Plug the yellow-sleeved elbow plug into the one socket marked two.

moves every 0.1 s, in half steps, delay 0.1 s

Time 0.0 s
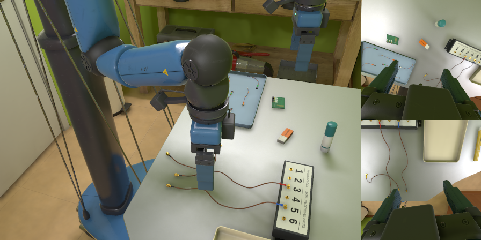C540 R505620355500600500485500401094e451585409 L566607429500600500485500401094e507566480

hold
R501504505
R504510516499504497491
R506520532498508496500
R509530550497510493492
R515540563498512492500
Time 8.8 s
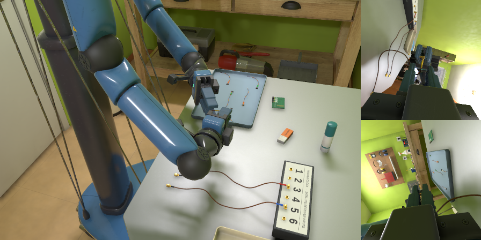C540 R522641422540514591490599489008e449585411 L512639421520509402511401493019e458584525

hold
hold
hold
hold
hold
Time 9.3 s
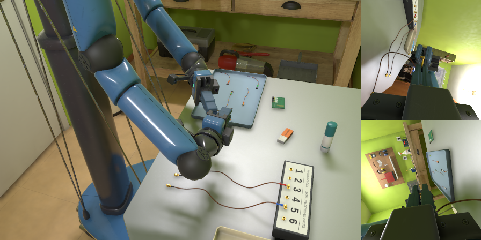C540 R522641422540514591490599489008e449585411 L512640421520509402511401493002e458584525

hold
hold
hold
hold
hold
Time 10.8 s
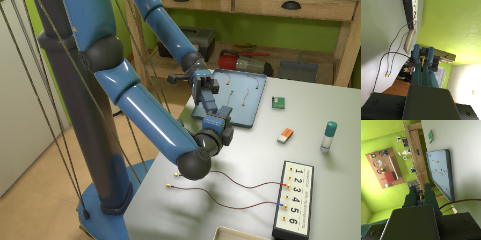C540 R522641422540514591489599489018e449585411 L512639421520509402511401493002e458584525

R500498493
R501496479
R504496474489502498500 L498500499503502499500
R505494477471504498500 L498500499505502499500
R503492488456504499500 L497500501511502497500
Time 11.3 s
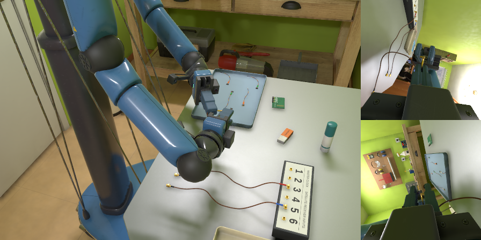C540 R522640418541520589490598483018e450585410 L512639421519510402510401492002e458584525

R500490500450506498500 L496502500516504496500
R500488507448506497497 L494502499524506496500
R501488505447506496500 L492502498530508493500
R502488504447506496500 L494502499533508492500
R502488501450506498500 L496502500533508492500
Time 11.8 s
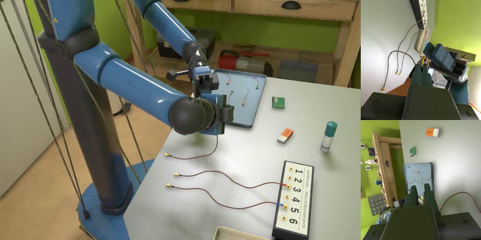C540 R523638418546559567490578438015e434583422 L510640421515530406504405470002e456583528

R502488501451506496500 L496502500532506494500
R502488501453506497500 L497502498529506494500
R500488500457506497500 L497502501525504494500
R501490498469504497500 L497502501516502496500
R500492500482502499500 L500502500508502498500
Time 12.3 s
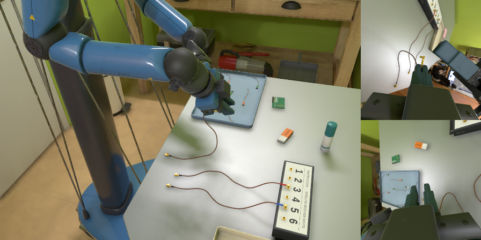C540 R523634418551580533488544411015e417578419 L509640421513553416497416446002e456583530

L501500498
R500500500498500499500 L500500500
L499500502502500501500
hold
hold
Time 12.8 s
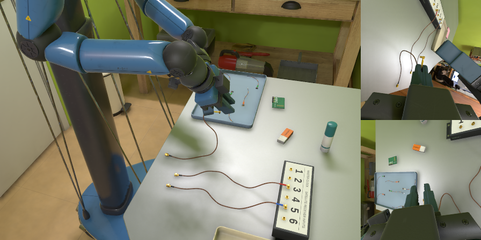C540 R523634418552581528488539409015e415578417 L509640421513555418496417444002e456583530

R492508505
R486516508502498501500
R485518509
R485518509
R489516507
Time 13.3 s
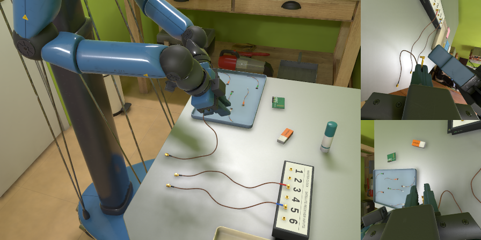C540 R520637420551581529489540409015e413577417 L509641421513555418496417444002e456583530

R494510506
R498504503
hold
hold
R500500500500500500484
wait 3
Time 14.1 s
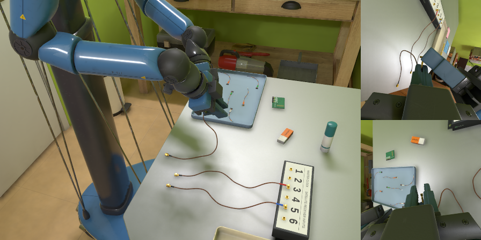C540 R519639421551581529488540409015e412576416 L509641421513555418496417444002e456583530

hold
hold
L500500500
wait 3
L500500500500500500510
hold
hold
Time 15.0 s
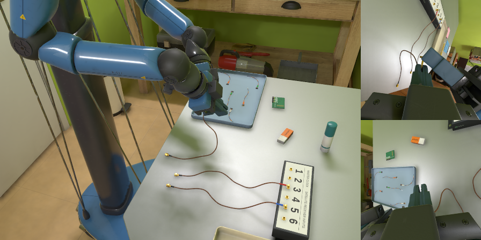C540 R519639421551581529489540409003e412576416 L509641421513555418496417444002e456583530

hold
hold
hold
L498496503
L497492510
R505500496 L495486523
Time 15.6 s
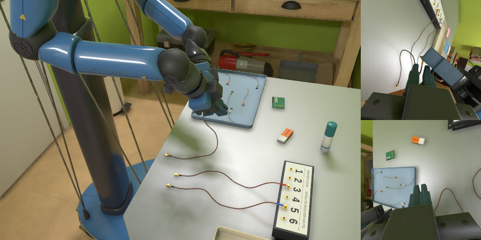C540 R519639421551581529488540409003e412576416 L509640421513555418496417444012e456583530

R513504487497502501500 L492478537
R529508468490504501500 L492476547500500500533
R546512448485508502500 L497478552
R561516431482510503500 L499484544498500499540
R568518422479512504500 L501492529500500500540
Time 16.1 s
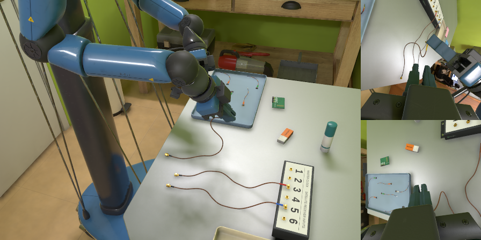C540 R525641414551583522485534407003e418579416 L507635432513555418496417444012e448581536

R571518419479512504500 L501496514500500500540
R571518419476512504500 L500498504500500500540
R569520421476512504500 L500500500500500500535
R567520424479512504500
R559522430482510503500
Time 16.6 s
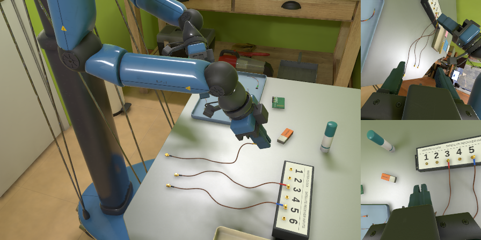C540 R545646392549587500474514404003e439584413 L507634436513555418496417444074e444580538

R550528441483508501500
R538530457487508502500
R524524472492506502500
R511514486495502501500
R505506496
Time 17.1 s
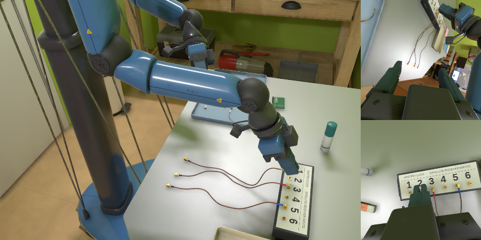C540 R558654378547587485467501406003e455585408 L507634436513555417496417444080e444580538

hold
hold
hold
R501506505
R505510510
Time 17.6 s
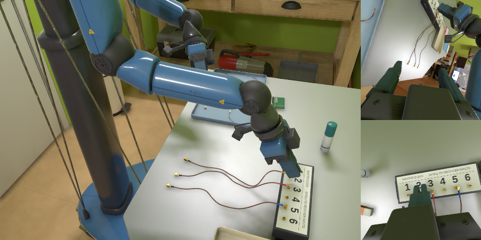C540 R558654377547587483467500406003e456585408 L507634436513555417496417444080e444580538

R505510508
R501510503
R500508500
R497510501
R497510501
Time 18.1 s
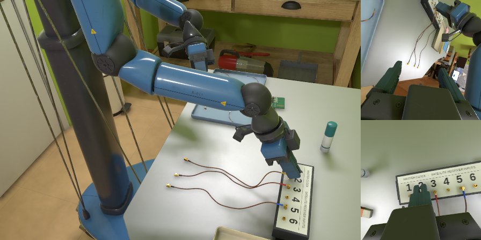C540 R559657378547587483467500406003e457585408 L507634436513555417496417444080e444580538

R496512502
R496516502
R496518502
hold
hold
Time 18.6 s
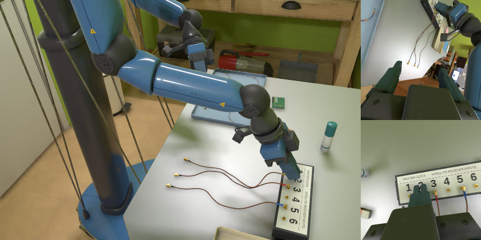C540 R559658379548586483467500406003e457584408 L507634436513555417496417444080e444580538

R496510502
R499504502
hold
hold
hold
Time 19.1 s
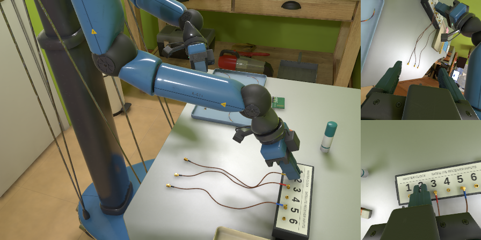C540 R559658378547587483467500406003e457585408 L507634436513555417496417444080e444580538

R500500500500500500500
hold
hold
hold
R500500500500500500510
hold
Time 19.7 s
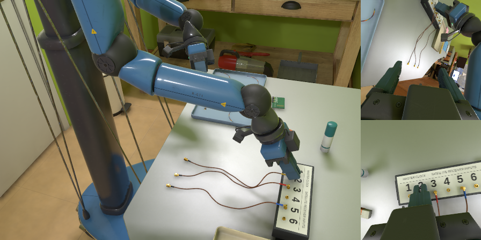C540 R559658378547587483467500406003e457585408 L507634436513555417496417444080e444580538

hold
hold
R499498502502500501500
R499500502503500507500
R497502501504500512500
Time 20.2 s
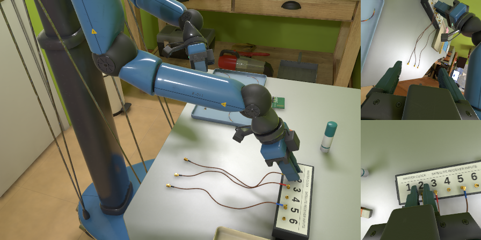C540 R559658379546587484467500406013e457585408 L507634436513555417496417444080e444580538

R497500501508500521500
R497500501512500531500
R497496501514500539500
R496494502514500542500
R496494502513500536500
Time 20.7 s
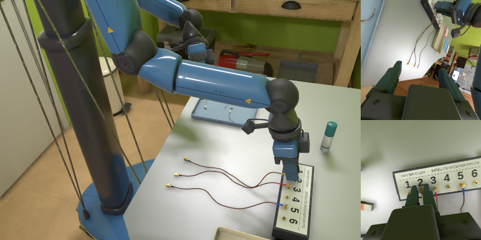C540 R558658379521598493467500406013e469583405 L507634436513555417496417444080e444580538

R495494501510500530500
R497494501506500520500
R499496502504500512500
hold
hold
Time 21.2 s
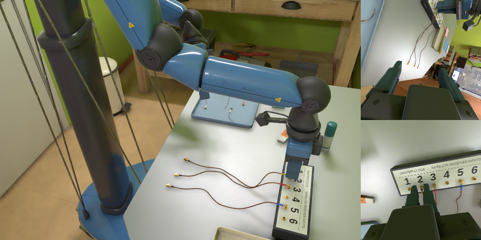C540 R557657379500600500467500406013e482578401 L507634436513555417496417444080e444580538

R498500499
hold
hold
R500500500500500500486
hold
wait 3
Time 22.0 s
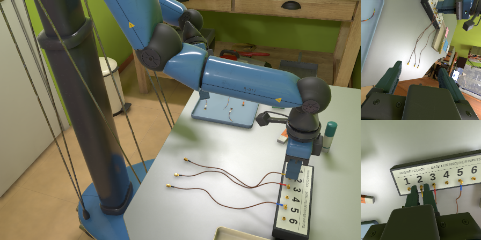C540 R557657379500600500467500406013e483578401 L507634436513555417496417444080e444580538

hold
hold
R502502501
R502508501
R500510500
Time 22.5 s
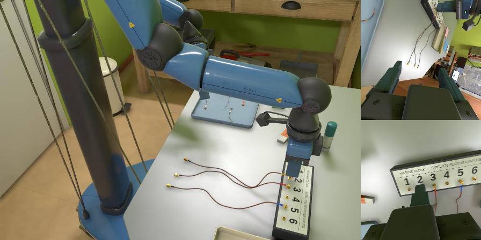C540 R558657379500600500467500406000e483578401 L507634436513555417496417444080e444580538

R500510500
R501512498
R500516500
R500522500
R500526500
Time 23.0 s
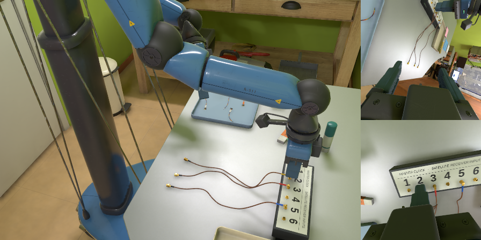C540 R557658379500600500467500406000e484578400 L507634436513555417496417444080e444580538

R501526498
R501532498
R503502499
hold
hold
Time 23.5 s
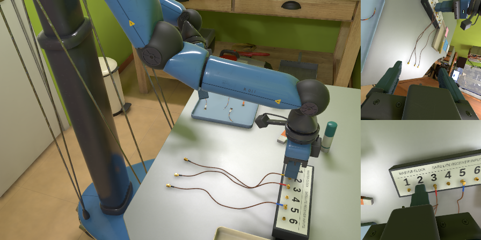C540 R557658380500600500467500406000e484578400 L507634436513555417496417444080e444580538

hold
hold
hold
R501494498
R498482499499500497510
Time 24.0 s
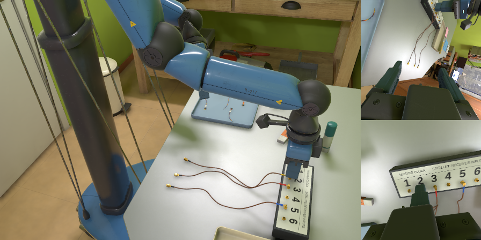C540 R558658379500600500467500406000e484578400 L507634436513555417496417444080e444580538

R490466501498500492500
R478452505496500484540
R470448510492500474540
R465454511492500471540
R474468508495500478531
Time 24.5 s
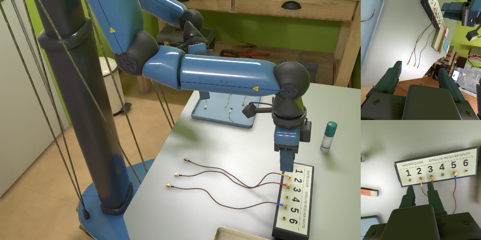C540 R553648381515599496467501406036e470582404 L507634436513555417496417444080e444580538

R486480503497500486500
R495492501
R500500500498500499500
hold
hold
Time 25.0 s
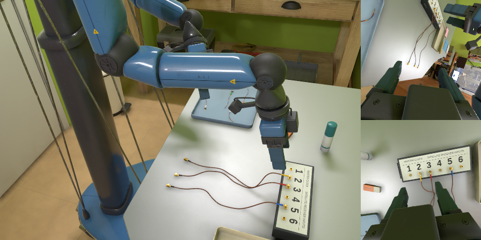C540 R550644381524597493467502406060e459584407 L507634436513555417496417444080e444580538

hold
hold
R497498501
hold
hold
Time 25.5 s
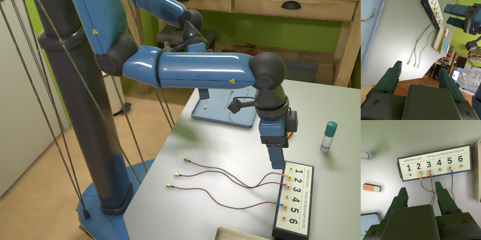C540 R549644382524597493467501406060e459584407 L507634436513555417496417444080e444580538

hold
hold
hold
hold
hold
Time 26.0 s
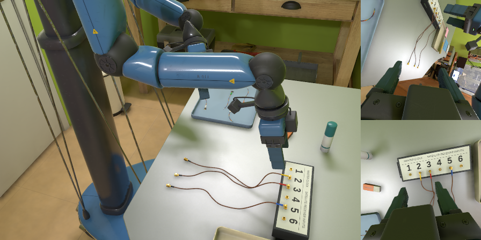C540 R549644382524597493467501406060e459584407 L507634436513555417496417444080e444580538

hold
hold
hold
hold
hold
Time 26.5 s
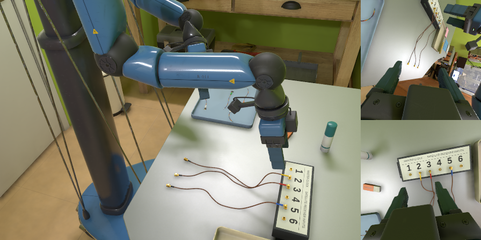C540 R549644382524597493467502406060e459584407 L507634436513555417496417444080e444580538

done
